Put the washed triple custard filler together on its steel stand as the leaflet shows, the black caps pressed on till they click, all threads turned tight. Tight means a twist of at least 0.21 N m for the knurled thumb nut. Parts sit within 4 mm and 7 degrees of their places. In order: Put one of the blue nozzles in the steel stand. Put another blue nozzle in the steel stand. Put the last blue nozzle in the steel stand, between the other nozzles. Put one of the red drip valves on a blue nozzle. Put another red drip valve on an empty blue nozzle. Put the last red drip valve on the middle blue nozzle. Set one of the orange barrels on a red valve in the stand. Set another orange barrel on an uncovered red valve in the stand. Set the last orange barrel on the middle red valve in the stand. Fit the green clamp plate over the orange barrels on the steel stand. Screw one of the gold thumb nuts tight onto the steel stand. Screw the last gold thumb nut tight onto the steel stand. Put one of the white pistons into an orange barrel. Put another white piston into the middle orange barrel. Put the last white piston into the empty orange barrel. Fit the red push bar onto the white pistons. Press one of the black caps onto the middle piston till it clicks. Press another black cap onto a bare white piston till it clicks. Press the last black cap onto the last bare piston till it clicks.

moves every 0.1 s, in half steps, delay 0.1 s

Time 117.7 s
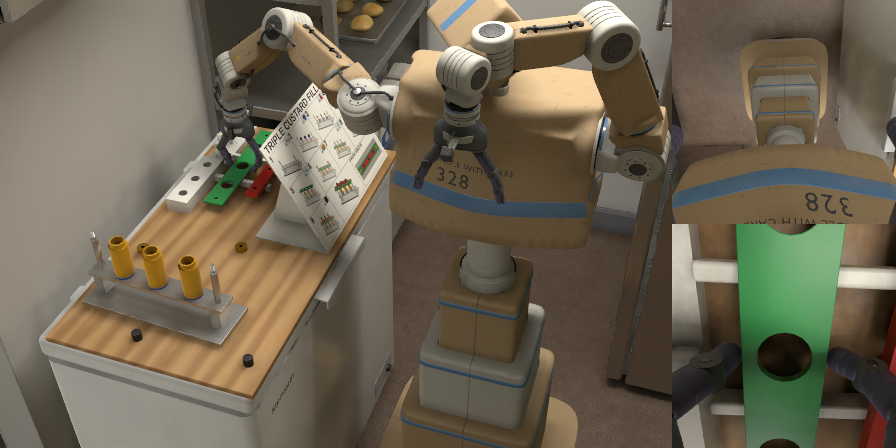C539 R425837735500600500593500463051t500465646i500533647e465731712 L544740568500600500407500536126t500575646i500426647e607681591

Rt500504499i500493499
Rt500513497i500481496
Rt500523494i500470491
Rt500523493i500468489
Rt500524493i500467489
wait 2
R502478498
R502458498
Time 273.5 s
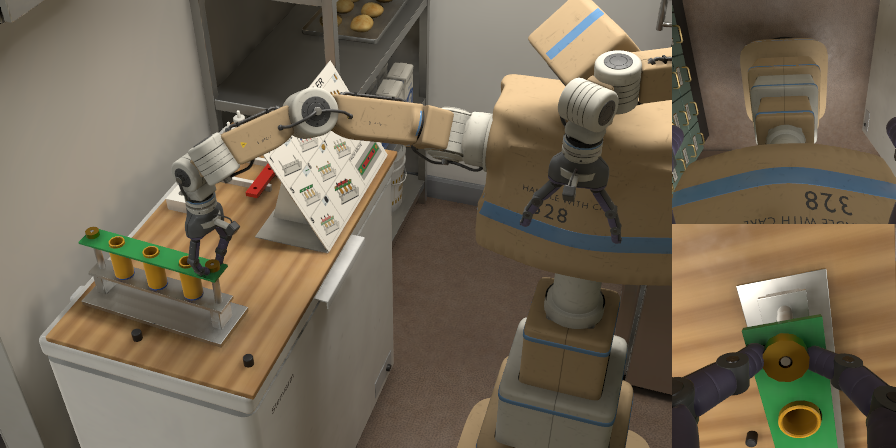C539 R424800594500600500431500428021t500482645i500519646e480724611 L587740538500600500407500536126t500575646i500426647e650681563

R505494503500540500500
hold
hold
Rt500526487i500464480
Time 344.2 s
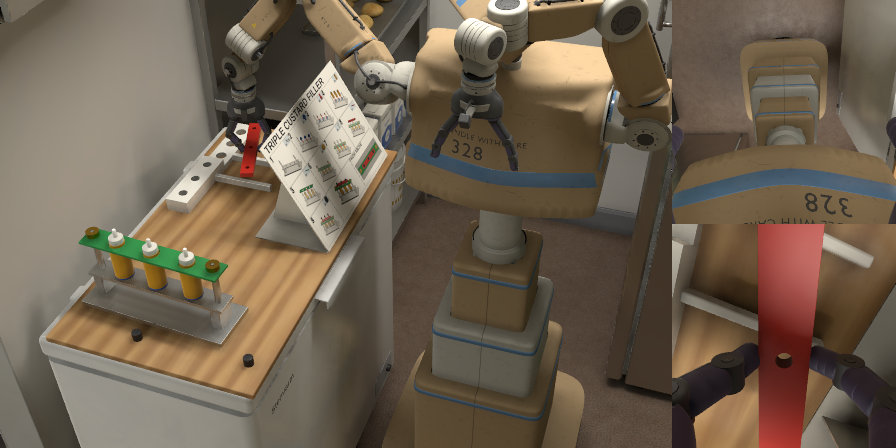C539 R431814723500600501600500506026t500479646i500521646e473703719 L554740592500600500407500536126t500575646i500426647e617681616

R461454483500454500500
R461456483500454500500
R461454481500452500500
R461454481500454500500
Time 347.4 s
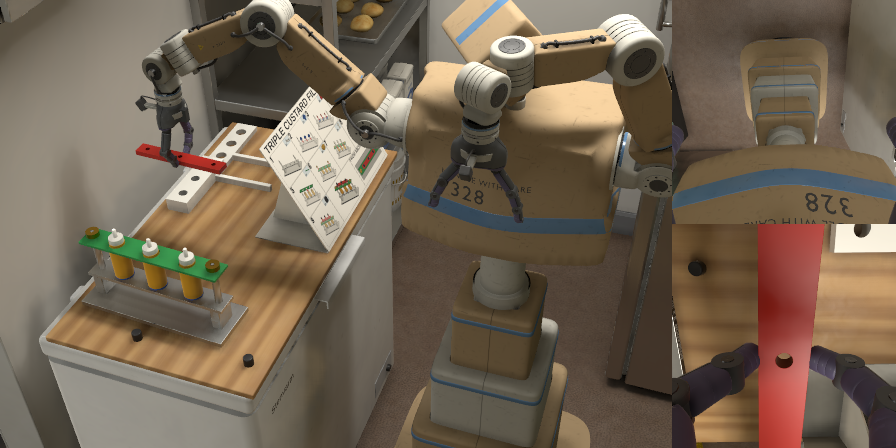C539 R399786667500600500542500591026t500479646i500521646e459698651 L549740549500600500407500536126t500575646i500426647e612681570

B553514500
B550514500
B549513500
B545512500
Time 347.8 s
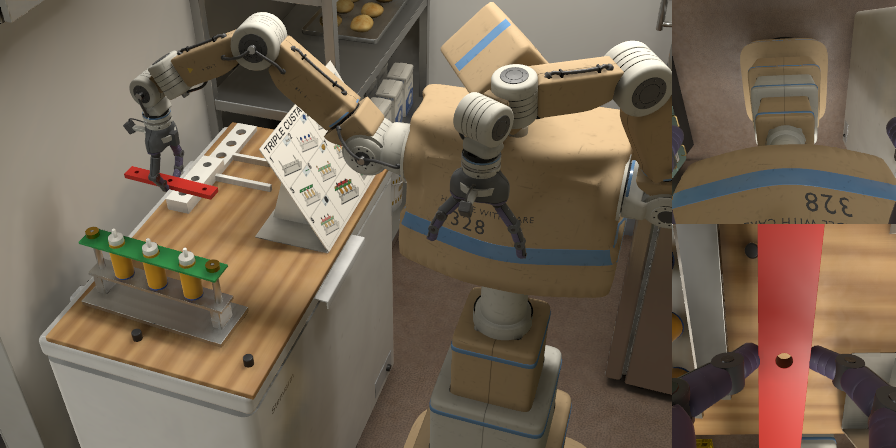C539 R397786645500600501542500591026t500479646i500521646e457698629 L547740526500600500407500536126t500575646i500426647e610681548

B542511500
B538510500
B532509500
B526507500
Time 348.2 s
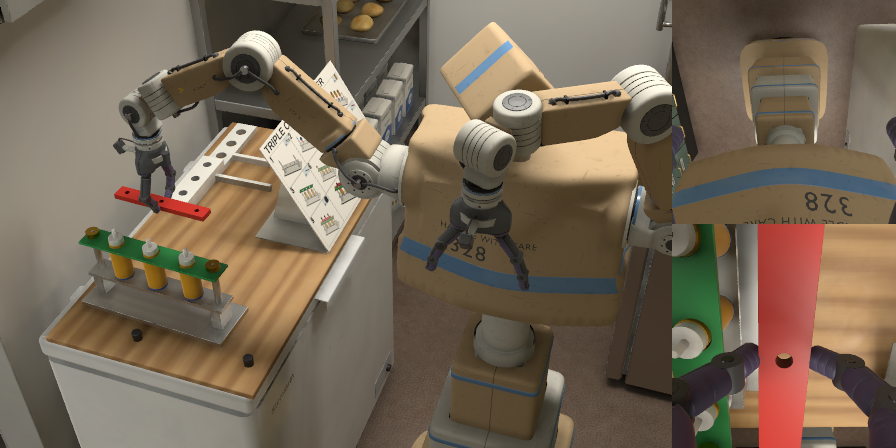C539 R395786627500600500542500591026t500479646i500521646e455698613 L545740509500600500407500536126t500575646i500426647e608681532

B521506500
B515504500
B508502500
hold
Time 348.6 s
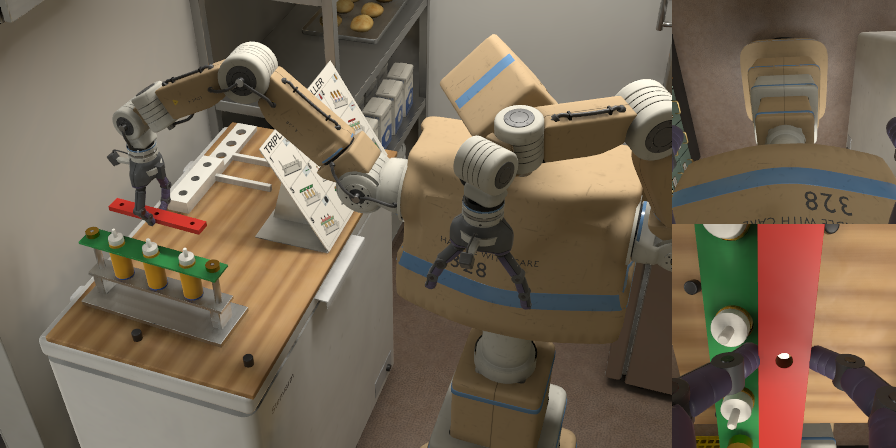C539 R394786619500600500542500591026t500479646i500521646e454698606 L544740501500600500407500536126t500575646i500426647e607681525

hold
hold
hold
hold
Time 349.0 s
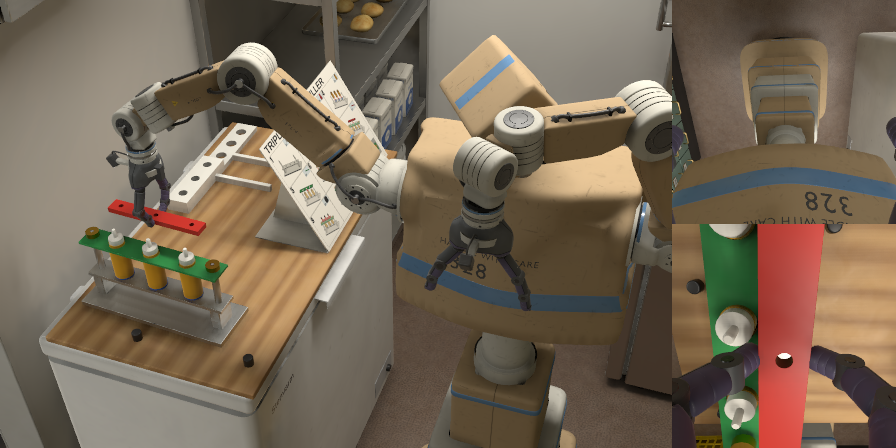C539 R394786619500600500542500591026t500479646i500521646e454698606 L544740502500600500407500536126t500575646i500426647e607681525

R499498487
R493502476
R489506465
R488508461
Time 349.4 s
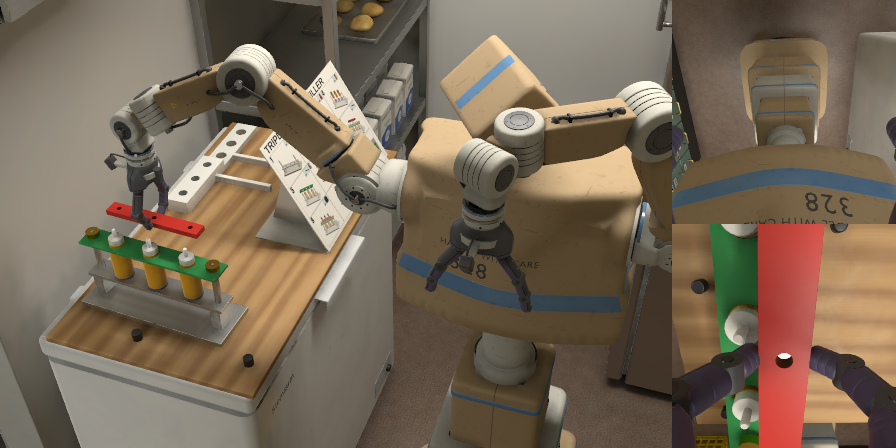C539 R393787616500600501542500591026t500479646i500521646e453699604 L544740501500600500407500536126t500575646i500426647e607681525

R491510467
R494512480498498502500
R498506491
R502500498
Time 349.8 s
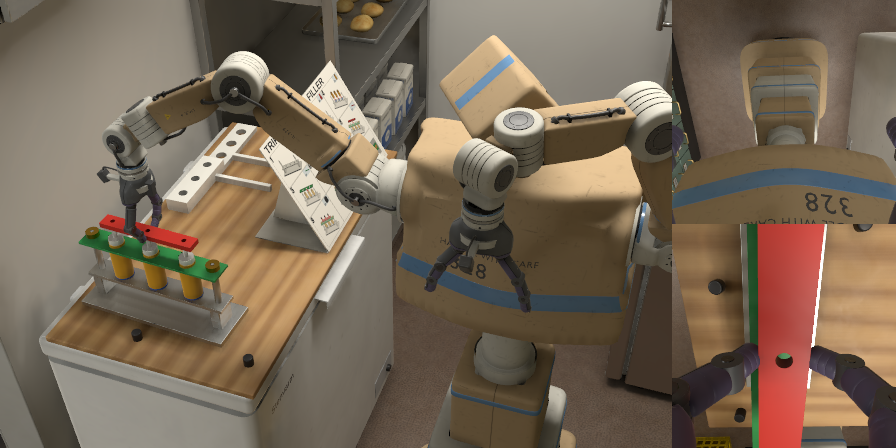C539 R390790610500600500541500591026t500479646i500521646e451700602 L544740501500600500407500536126t500575646i500426647e607681525

hold
hold
hold
hold
R504496501 L503498503
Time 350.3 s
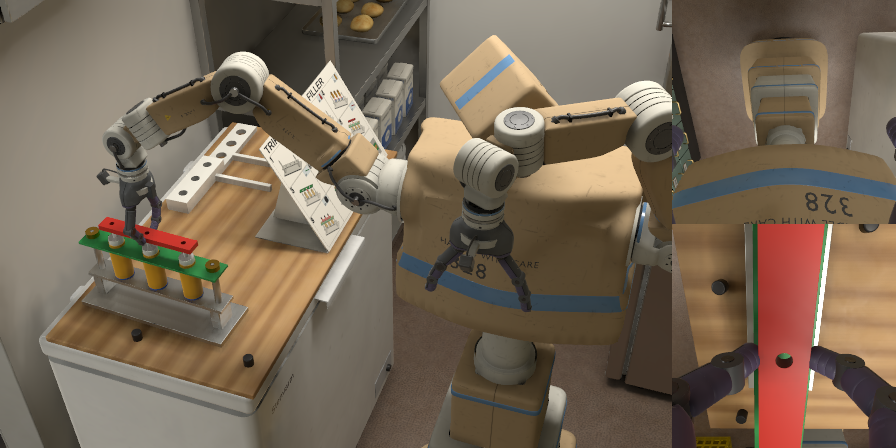C539 R390790610499600500541501591026t500479646i500521646e451700602 L544740501500600500407500536126t500575646i500426647e607681525

R504496499
hold
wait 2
R503500503
R503506505
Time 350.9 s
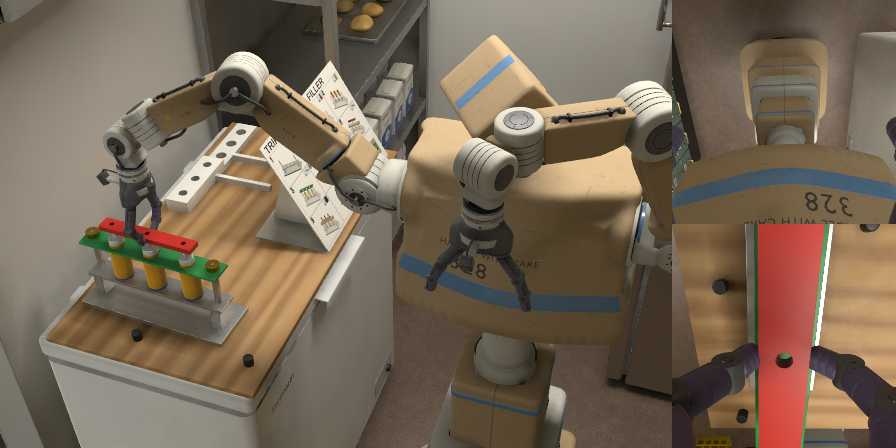C539 R390790609499600500541501591026t500479646i500521646e451700602 L544740501500600500407500536126t500575646i500426647e607681525

R503510505
R503508503
hold
R504498501
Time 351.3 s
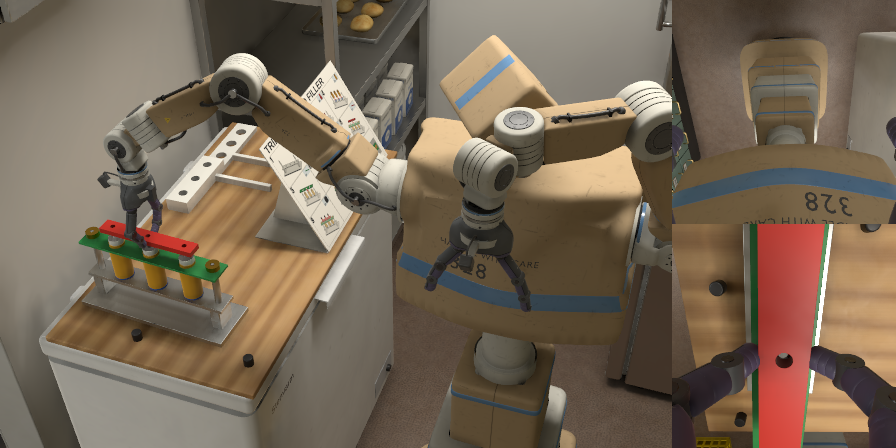C539 R390793610499600500541501591026t500479646i500521646e450701603 L544740501500600500407500536126t500575646i500426647e607681525

hold
hold
R502504500
R502512500
R504516501
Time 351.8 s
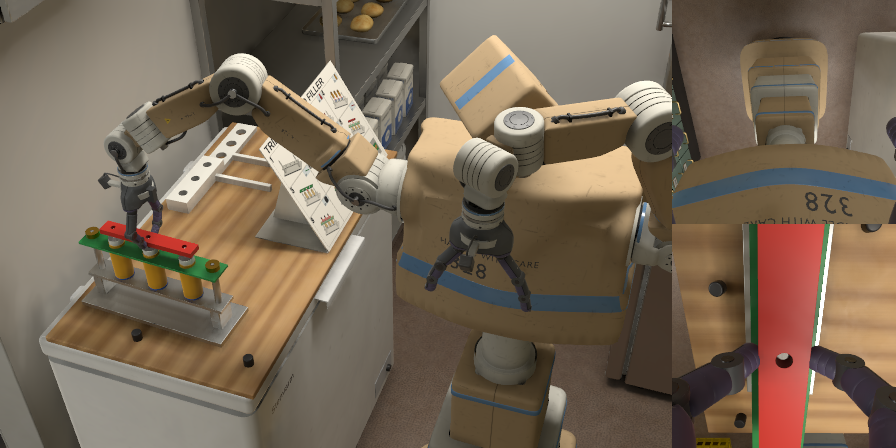C539 R390794610499600500541501591026t500479646i500521646e450702603 L544740501500600500407500536126t500575646i500426647e607681525

R504514501
R504508501
hold
hold
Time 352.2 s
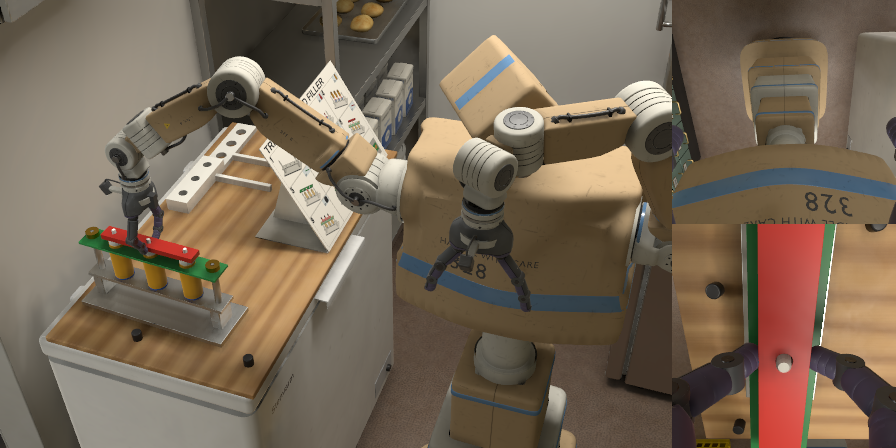C539 R390797610499600500541501591026t500479646i500521646e449703603 L544740501500600500407500536126t500575646i500426647e607681525

hold
Rt500513495i500481493
Rt500505499i500493499
Rt500499500i500501500
Rt500497500i500503500
Rt500495500i500505500
Rt500494500i500505500
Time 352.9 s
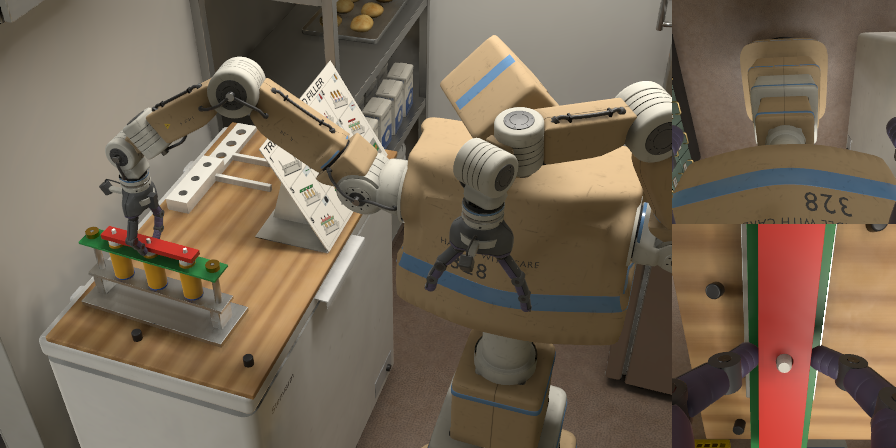C539 R390797610499600500541501591032t500475646i500524647e449703603 L544740501500600500407500536126t500575646i500426647e607681525

Rt500496500
Ri500502500
hold
hold
R504478501t500499500i500501500
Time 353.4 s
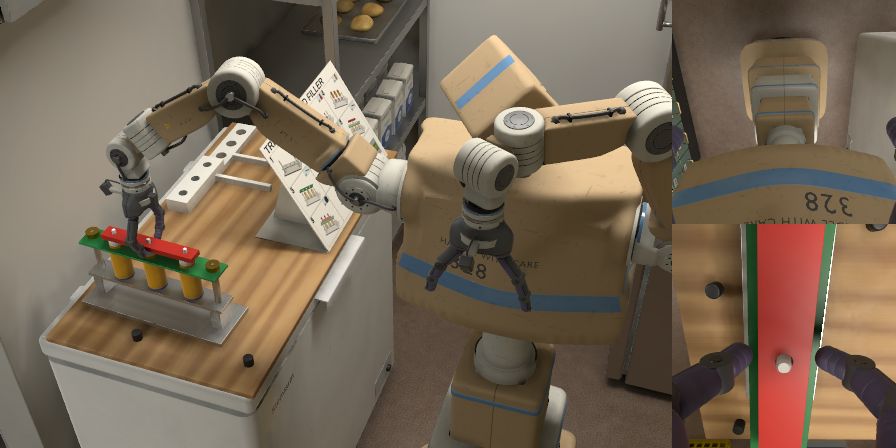C539 R390797610499600500541501591040t500471646i500528647e449703603 L544740501500600500407500536126t500575646i500426647e607681525

R502456500
R501438496500494500500t500499500
R497436487500482500500t500499500i500501500
R488458471500458500500
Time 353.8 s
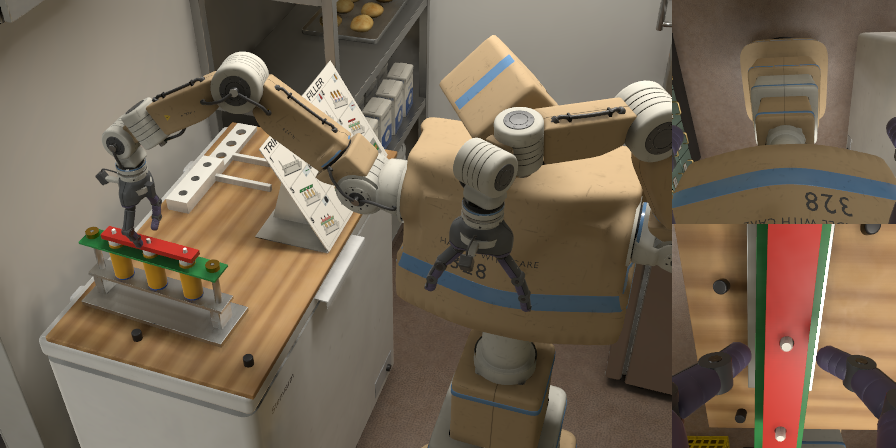C539 R390787608499600500536501593042t500470646i500529647e452699601 L544740501500600500407500536126t500575646i500426647e607681525

R479490455500434500500
R474524441500416498500
R471546436500408500500
R473566443500416500500
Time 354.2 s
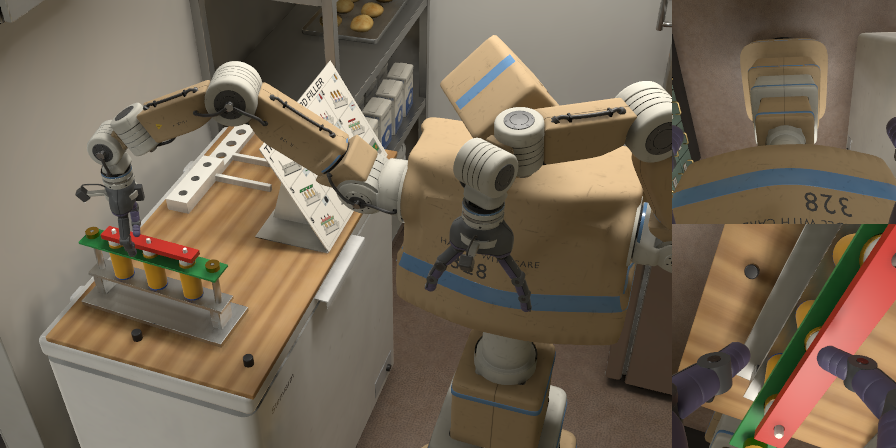C539 R384790597500600500481500598043t500470646i500529647e447703592 L544740501500600500407500536126t500575646i500426647e607681525

R480584453500430502500
R485598466498448502500
R491606476498464502500
R495606487498478502500
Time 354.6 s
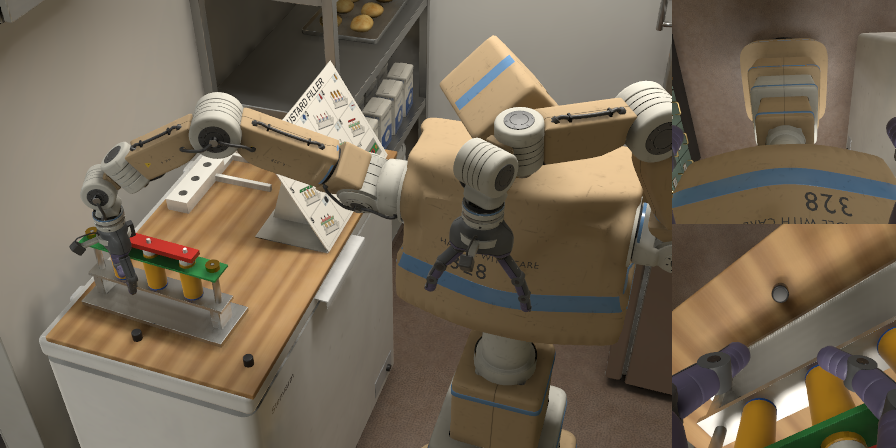C539 R380810589501600501444500583043t500470646i500529647e439716587 L544740501500600500407500536126t500575646i500426647e607681525

R499600494500488502500
R500578498499494504500
R502556500
R504526501
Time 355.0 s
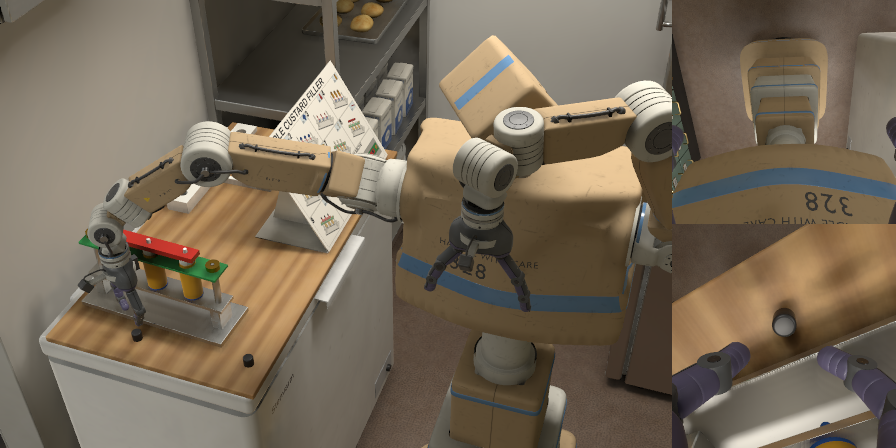C539 R379828588500600501438500579043t500470646i500529647e434728586 L544740501500600500407500536126t500575646i500426647e607681525

hold
hold
hold
hold
R502508500t500504500i500496500
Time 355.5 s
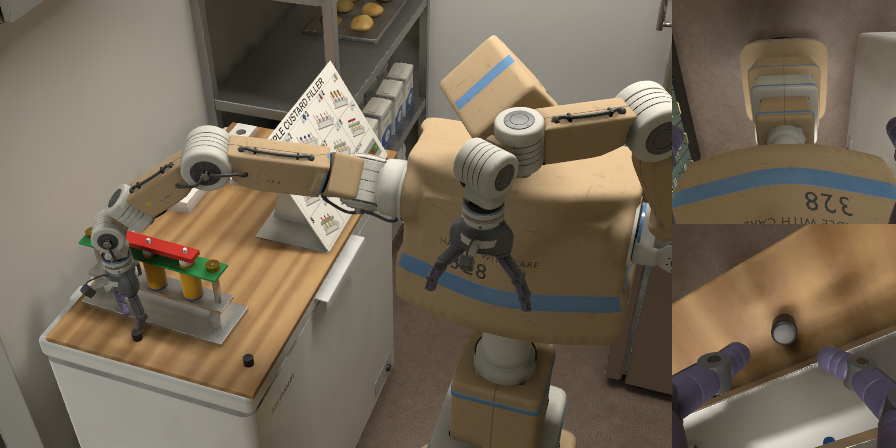C539 R379829588500600500439500579043t500470646i500529647e434729586 L544740501500600500407500536126t500575646i500426647e607681525

R504522501t500504499i500493498
R503534503t500503500i500497500
R503536503t500506499i500492498
R504534501t500499501i500501501
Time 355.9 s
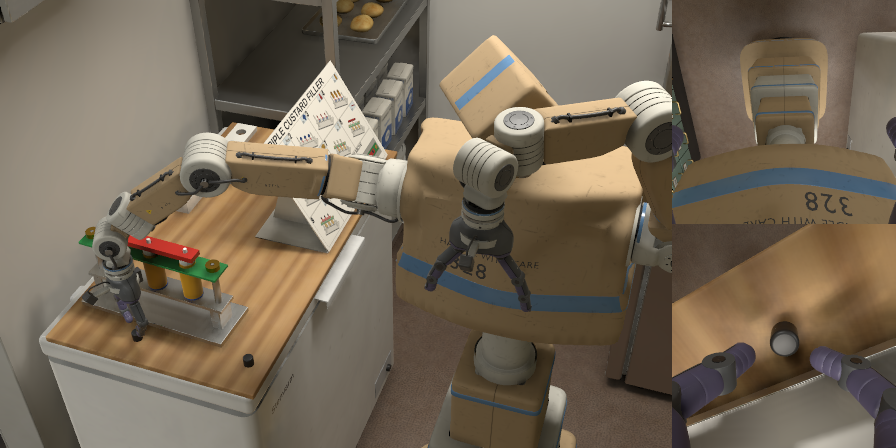C539 R379836588500600500439500579033t500474645i500524646e433734586 L544740501500600500407500536126t500575646i500426647e607681525

R504524501t500499501
R504512501
hold
hold
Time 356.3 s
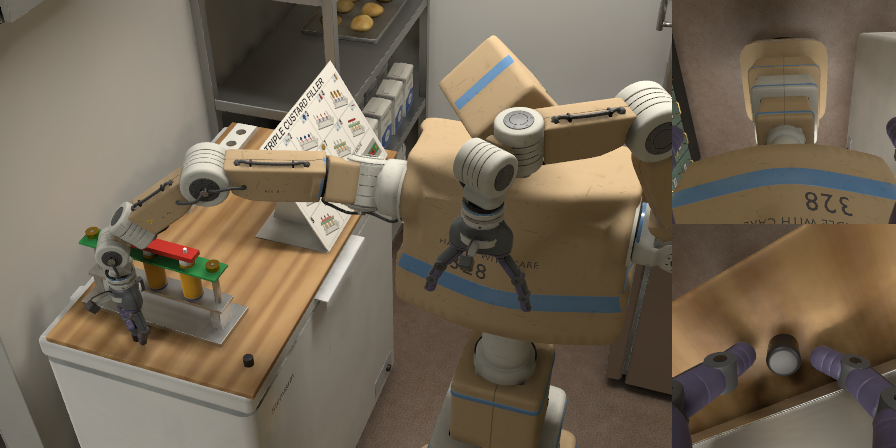C539 R379840588500600500439500579035t500473646i500525647e432738586 L544740501500600500407500536126t500575646i500426647e607681525

hold
hold
hold
R506494501
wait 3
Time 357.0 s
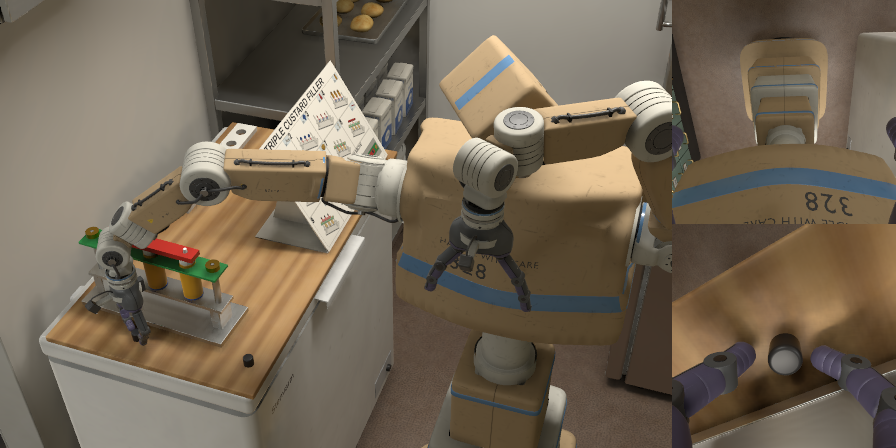C539 R379840588500600500439500579035t500473646i500525647e433737586 L544740501500600500407500536126t500575646i500426647e607681525

Rt500506500i500495500
hold
Rt500506500i500495500
Rt500506500i500495500
Rt500506500i500495500
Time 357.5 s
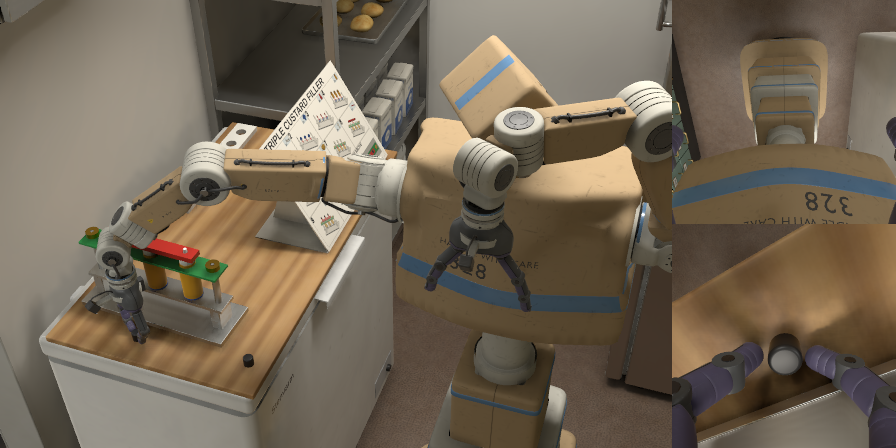C539 R379840588500600500439500579024t500480646i500520647e433737586 L544740501500600500407500536126t500575646i500426647e607681525

Rt500506500i500495500
Rt500502500i500499500
Rt500513494i500481492
Rt500525486i500464479
